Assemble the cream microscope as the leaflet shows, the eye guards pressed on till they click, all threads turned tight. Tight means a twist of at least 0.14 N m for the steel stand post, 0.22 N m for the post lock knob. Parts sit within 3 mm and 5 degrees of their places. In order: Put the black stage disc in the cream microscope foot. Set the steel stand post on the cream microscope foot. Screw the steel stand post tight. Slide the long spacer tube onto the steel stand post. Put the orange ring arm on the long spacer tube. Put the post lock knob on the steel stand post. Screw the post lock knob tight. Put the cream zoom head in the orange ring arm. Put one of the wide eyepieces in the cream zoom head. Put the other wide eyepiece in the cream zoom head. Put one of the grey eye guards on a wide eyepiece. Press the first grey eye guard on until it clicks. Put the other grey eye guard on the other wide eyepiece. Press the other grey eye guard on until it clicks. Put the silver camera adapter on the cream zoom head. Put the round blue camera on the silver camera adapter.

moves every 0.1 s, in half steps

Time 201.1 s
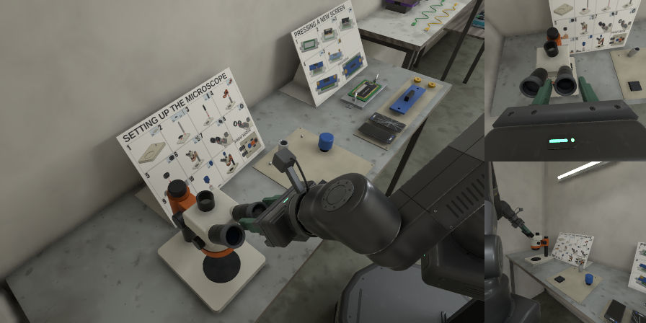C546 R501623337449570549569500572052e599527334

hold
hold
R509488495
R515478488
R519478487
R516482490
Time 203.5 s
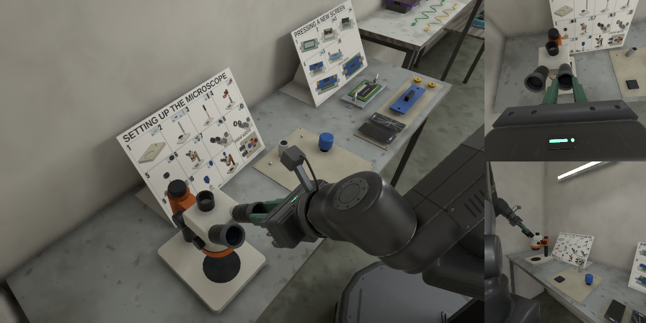C546 R503619334449570549569500572026e602526334

R493512509
R491514510
R489516510
R488518513
R486520514
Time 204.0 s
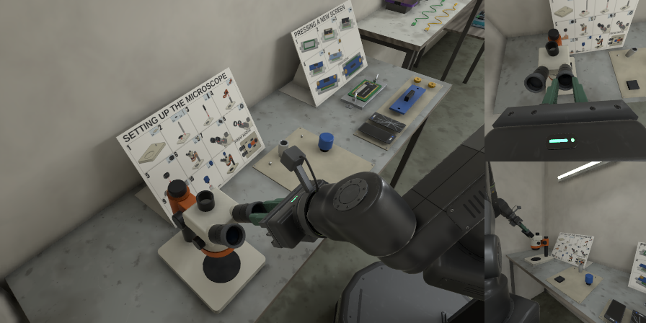C546 R503620335448570550569500572026e601527334

hold
hold
R489516510
R492512507
R495508504
R499504503
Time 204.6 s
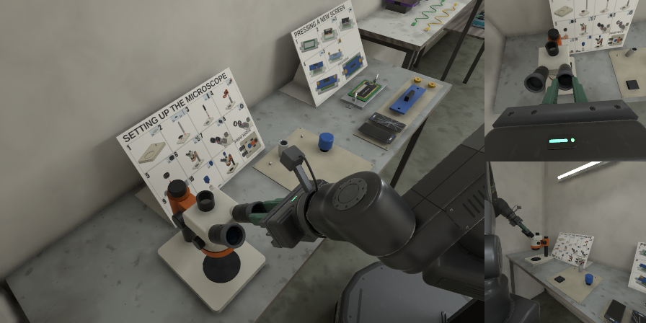C546 R503620335449570550569500572026e601527334

hold
hold
R508490493
R520476484
R529468487499500498500
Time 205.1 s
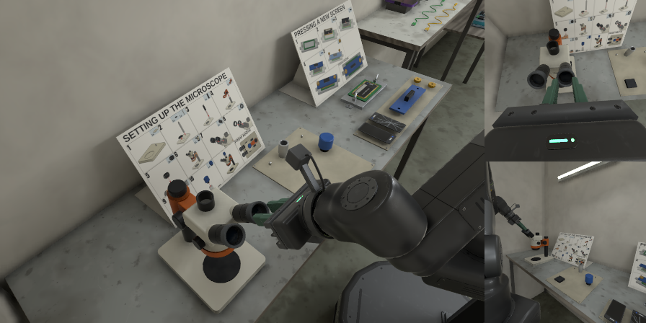C546 R506616332449570549569500572026e604526334

R533472499497500497500
R534484524496498495500
R533500552495498493500
R529518581492498490500
R524534598491498486531
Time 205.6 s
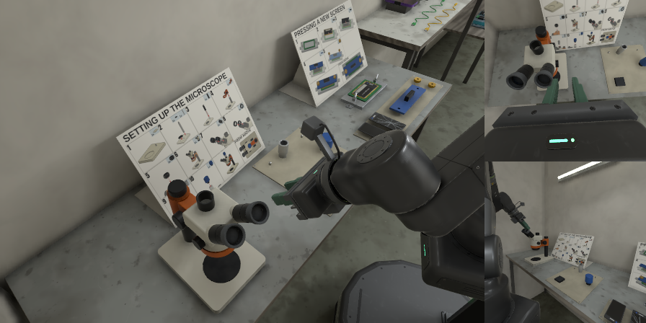C546 R514616345453576545568499573026e613522341

R521542605490498484500
R517548607488496485500
R517550607488496483500
R514548605487496481500
R514548605487496481500
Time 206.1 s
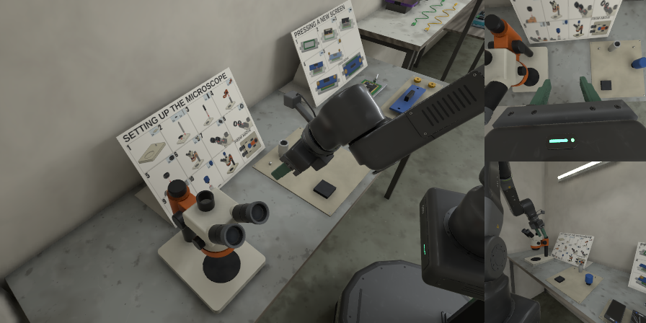C546 R518630374465588533565497576057e611522349

R514550605488496483500
R514550603488496483500
R514550603487496481500
R514548605485496482500
R514548605485496482500
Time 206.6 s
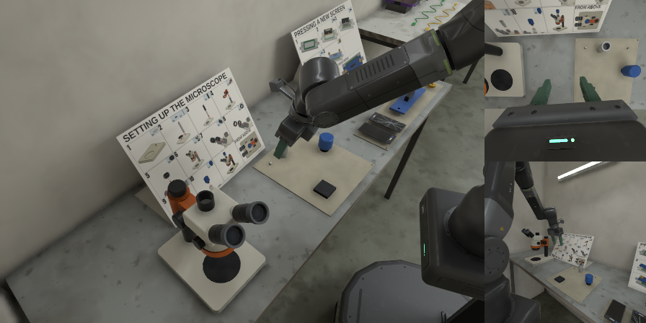C546 R522644404479596519561498579057e598526361

R516548603487496481500
R516550603488496483500
R515552601488496485500
R514554599488496485500
R515556595489496487500
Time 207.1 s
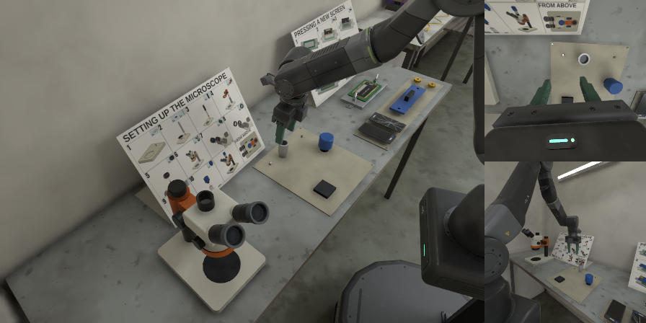C546 R526659432494600505557499582057e583537381

R512558587490496491500
R509556567493498492500
R507548542495498493500
R505532520
R504518505
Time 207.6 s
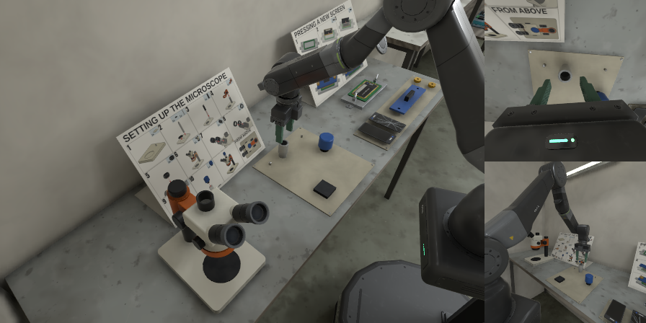C546 R528672445500600500555500583057e574549395

R502506499
hold
hold
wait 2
R501498496
hold
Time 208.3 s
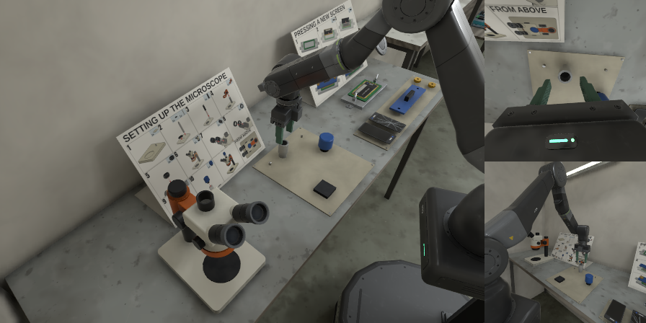C546 R528672445500600500555500583057e573550395

hold
hold
R501520497
R501542497
R499548498
R502544499
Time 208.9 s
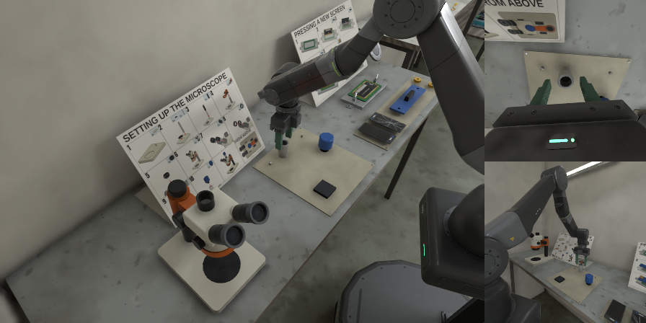C546 R527680445500600500555500583057e570554397

R502536499500500500500
R501526497
R501512497
hold
hold
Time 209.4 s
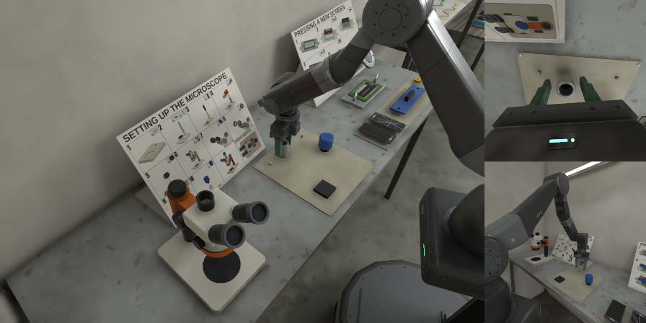C546 R528686445500600500555500583057e568557399

R502500499500500500460
R502500499500500500460
R501498497500500500460
hold
R501498497500500500460
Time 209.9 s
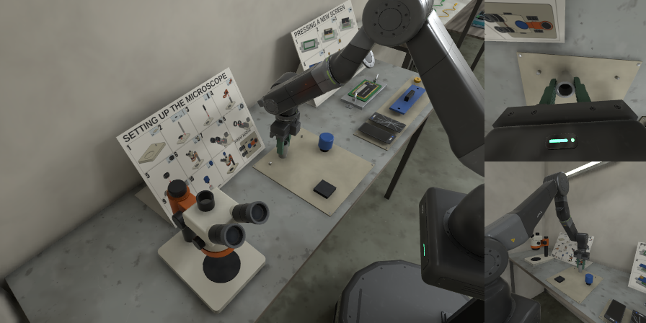C546 R528686445500600500555500583033e568557399

R502498499500500500490
R502498499500500500490
R502498499500500500490
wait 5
R499480496
R497462492
R489448474500496500500
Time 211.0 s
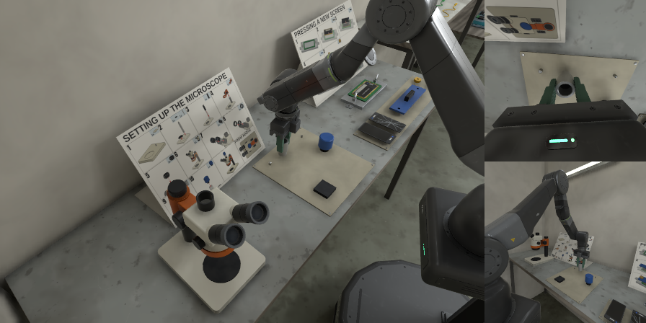C546 R527682444500600500555500583033e569555398

R477440453500492500500
R467434431502488499500
R460428419500484500500
R456426414500482500500
R456428414500482500500
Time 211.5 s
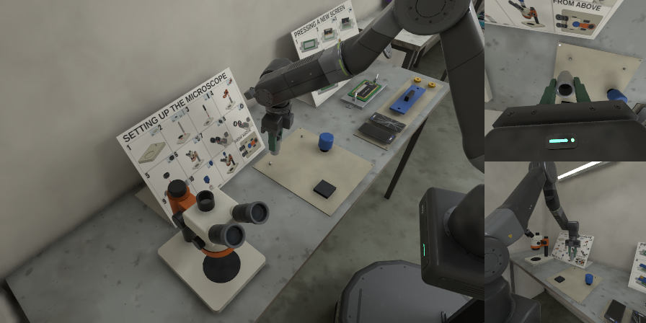C546 R518664426500600501545499590033e573545383

R456430412498482501500
R456430412498480501500
R456430412500478500500
R456430412500478500500
R456432412500480500500
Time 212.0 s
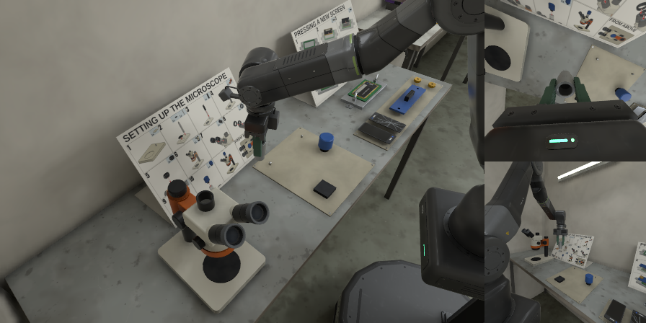C546 R505645402500600501526499597033e577538368

R454432412498480501500
R454430412498478501500
R456430412500478500500
R456432412500480500500
R456432412498480501500
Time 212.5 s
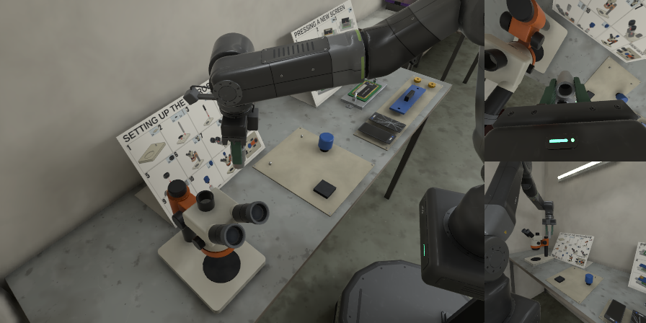C546 R492626377500600501506499600033e577537356

R455434410498482501500
R455438410500484500500
R458450417500486500500
R464462428500488500500
R474482446498492501500
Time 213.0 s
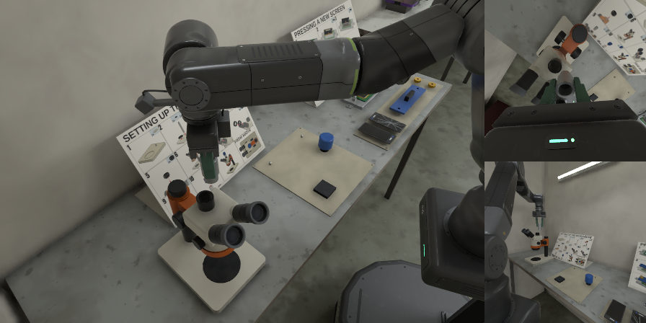C546 R479611354500600501491499600033e571541346

R485500463498496501500
R492512484
R499516496501498502500
R503510501
hold
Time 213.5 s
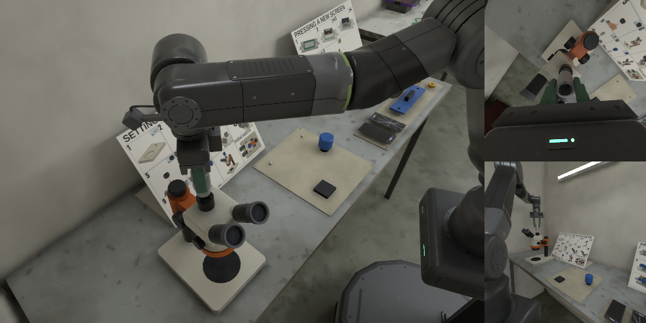C546 R476614349500600501489499599033e569543344

hold
R503498501
hold
R504498505
hold
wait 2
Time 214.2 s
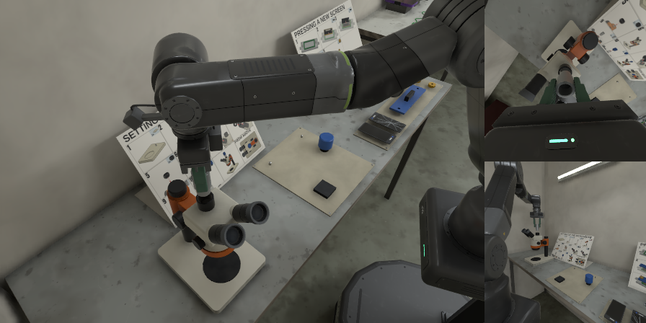C546 R477613349500600501489499599033e569543344

R503510501
R503522503
R503524503499500498500
R503516501
R503514501
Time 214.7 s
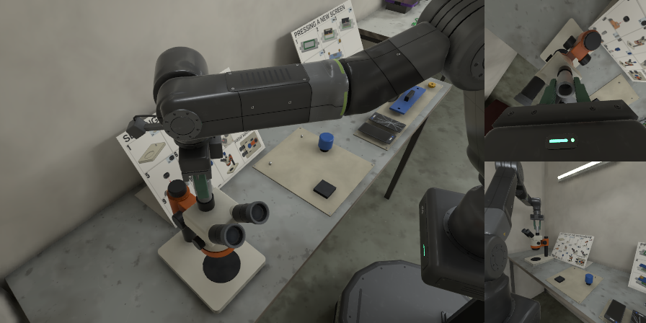C546 R477619349501600500489500599033e568544344

R504516501
R503520501
R503518501
R504510501
hold
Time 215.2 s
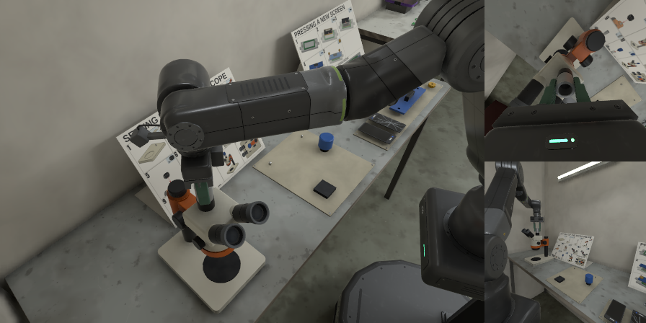C546 R477623349500600500489500599033e567545344

hold
R503500501500500500515
hold
hold
hold
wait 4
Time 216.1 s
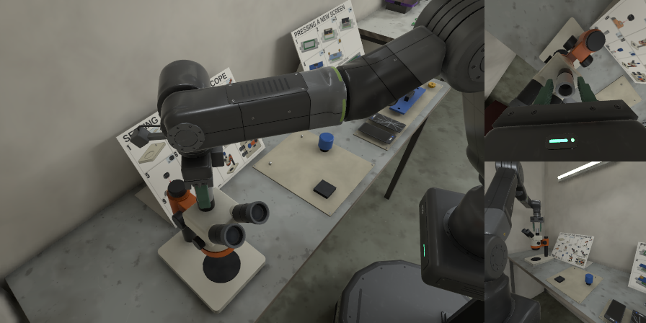C546 R477623349500600500489500599048e567545344

R503474501
R503452501
R505446502
R506450506500502500500
R519464523500504500500
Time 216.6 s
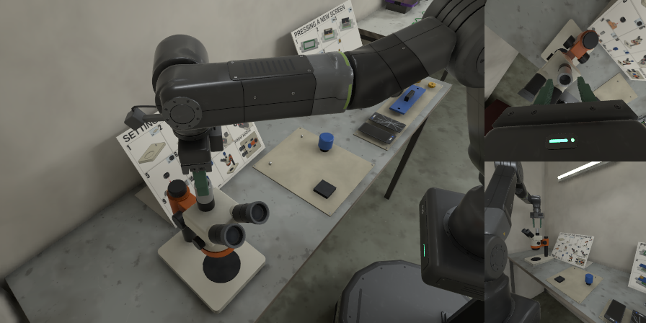C546 R477613349500600500489500599048e569543345

R536482540500506500500
R555502563500510500500
R569520579500514500524
R576534587500518500500
R576540587500520500500
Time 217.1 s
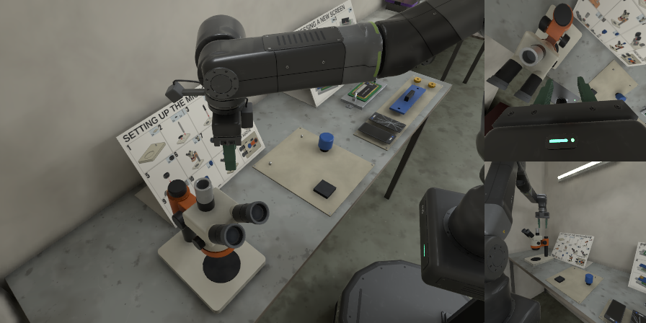C546 R492615367500600500501500600048e581534352

R576544587500520500500
R575548586500520500500
R575548586500522500500
R575548586500524500500
R575548586502524499500
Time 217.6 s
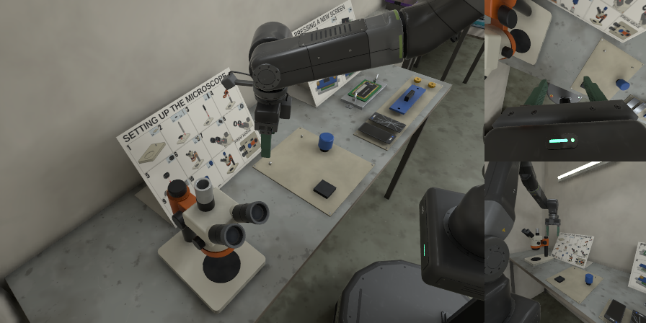C546 R512629391500600499522501598072e590530361

R575548586502524499500
R573546586500524500500
R573546586500524500500
R575548586502524499500
R575548584502522499500
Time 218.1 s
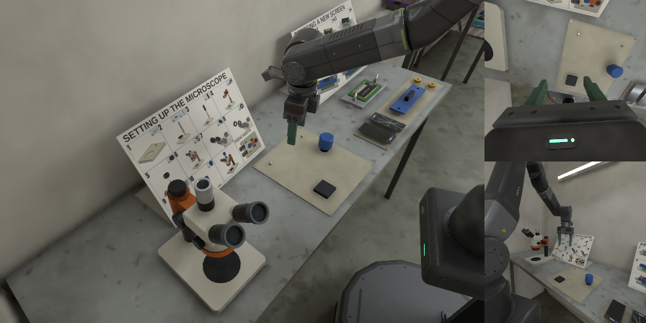C546 R533643415500600499544501590072e594529372

R573548584502522499500
R573550584502522499500
R575552584502520499500
R572554583500520500500
R568558578500518500500
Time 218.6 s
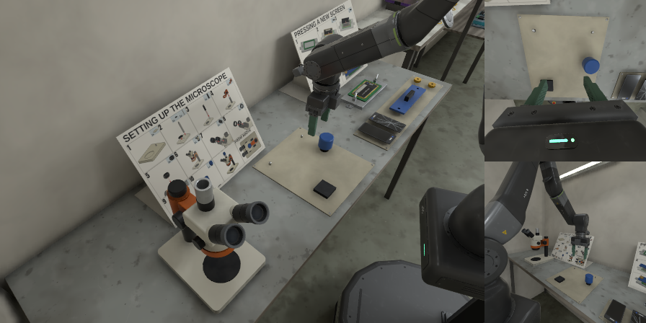C546 R553657439500600499561501579072e593534387

R562562571502516499500
R547558553502512499500
R532548535502508499500
R517532517502504499500
R508518504
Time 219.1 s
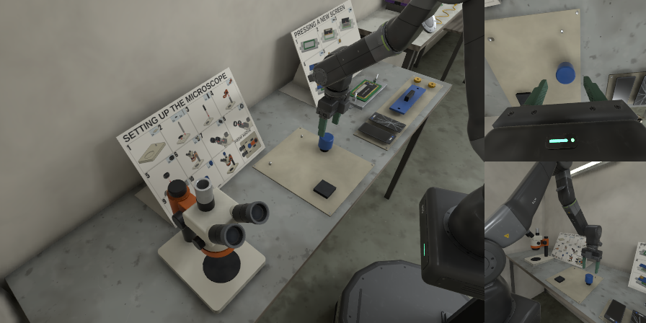C546 R564672452500600499569500573072e591541401

hold
R501500497
hold
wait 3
R501498496
R500498494
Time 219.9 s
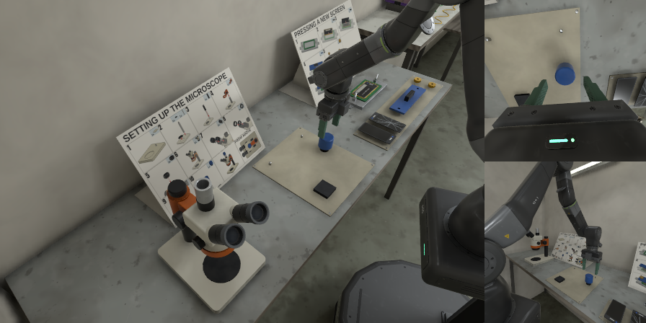C546 R564673452500600500569500573072e591541401

hold
hold
hold
R501522497
R501544497
R500550500
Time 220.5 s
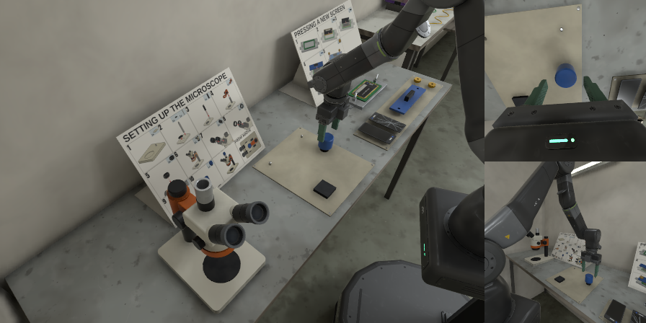C546 R564678451500600500569500573072e588544403

R502546499
R501538497
R501528497
R501514497
hold
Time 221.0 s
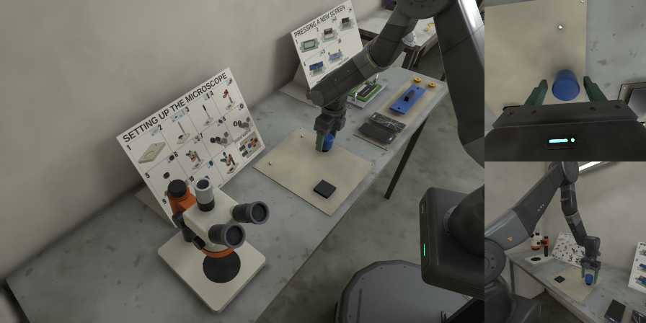C546 R564687452500600500569500573072e584550408

hold
R501498497500502500460
R501498497500502500460
R502498499500500500460
hold
hold
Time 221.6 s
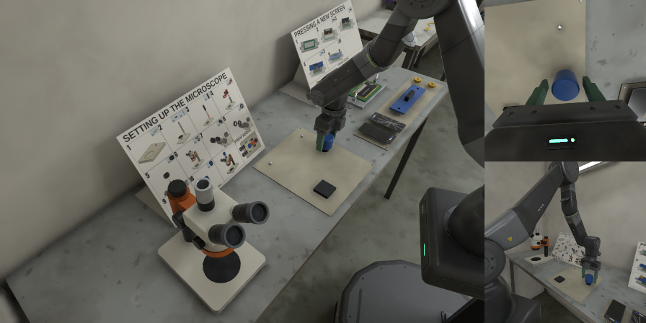C546 R564687452500600500569500572057e584550408

R499498498501500502460
R499498498501500502490
R501498497500500500490
R501498497500500500490
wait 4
R501478497
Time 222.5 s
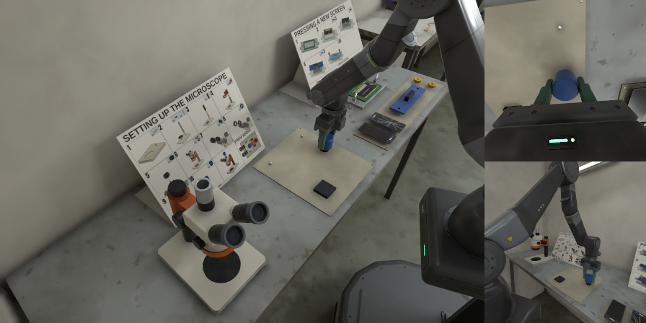C546 R564687452500600500569500572047e584550408

R499458496
R495448491500498500500
R487448481500496500500
R469442462500492500500
R451436441500488500500
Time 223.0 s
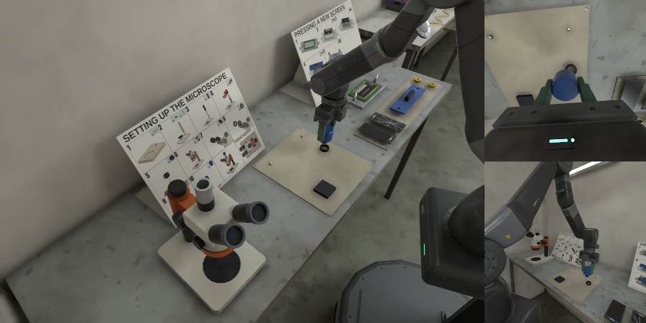C546 R560674447500600500567500575047e588542399

R441434425500486500500
R437432419500484500500
R434432417500482500500
R432432416500480500500
R432434416498478501500
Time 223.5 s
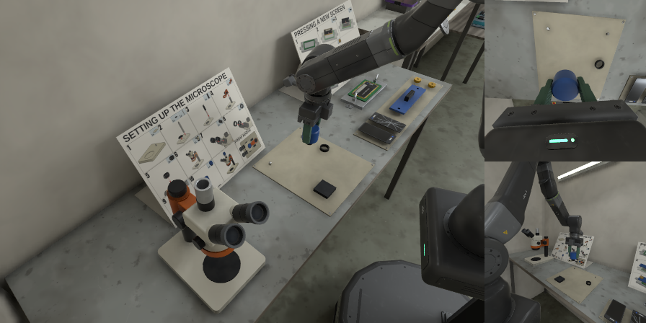C546 R542656426500600501554499584047e590533380

R432434418498478501500
R432434418498478501500
R430434417500476500500
R432434416500476500500
R432434418499476503500
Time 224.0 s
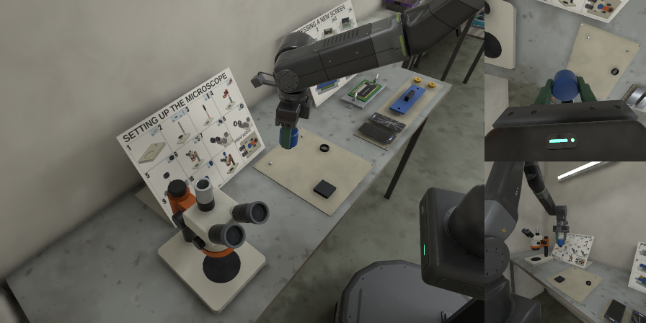C546 R523638403501600501534499594047e592529366

R432434418499476503500
R432434418498476501500
R432434418500478500500
R432436418500478500500
R432436418498478501500
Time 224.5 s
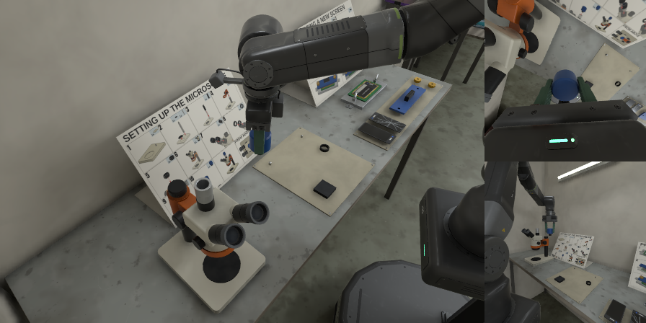C546 R503620380500600501512499599047e588530357

R432436418498480501500
R432436418500480500500
R432442418500482500500
R436452423498486501500
R443464429499488503500
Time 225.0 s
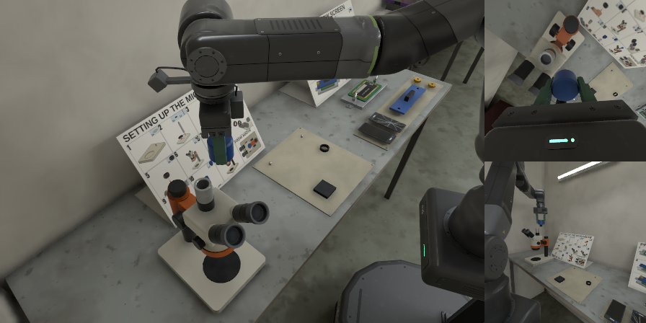C546 R484604358500600500495500600047e576537349

R458482447499490503500
R473500465500494500500
R486512484
R495516493500498500500
R502510499
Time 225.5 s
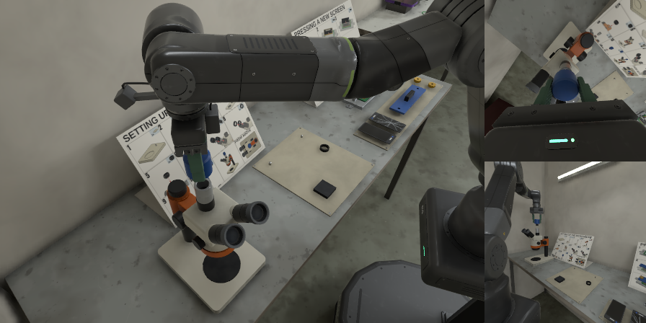C546 R476604349500600501489500599047e569543344

hold
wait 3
R503498503
R504498505
R504498505
hold
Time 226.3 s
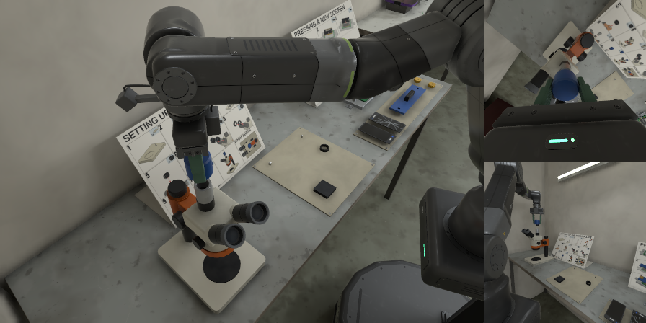C546 R477605349500600500489500599047e569543345

hold
R505510502
R505520502
R503520501
R503516501
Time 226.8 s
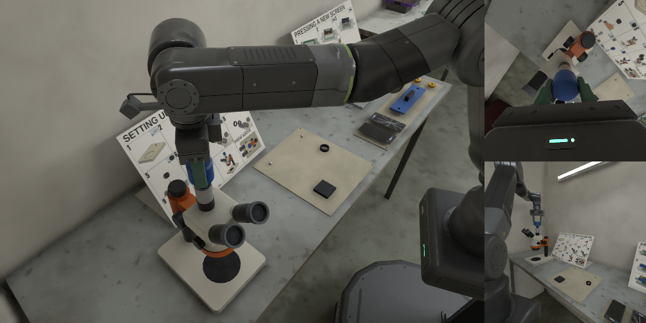C546 R477609349500600500489500599047e569543345

R503514501
R503514501
R503516501
R503516501
R503508501
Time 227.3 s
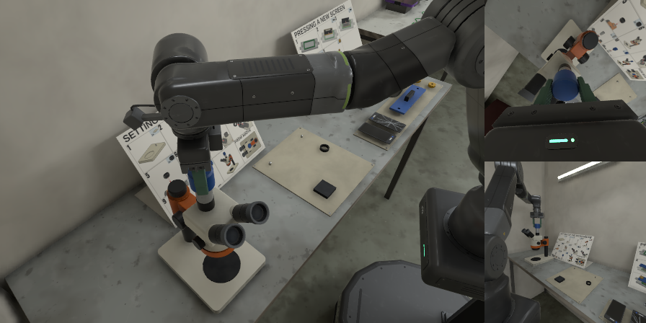C546 R477614349500600500489500599047e569543345

hold
R503500503
hold
R503500503500500500515
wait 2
R503500501
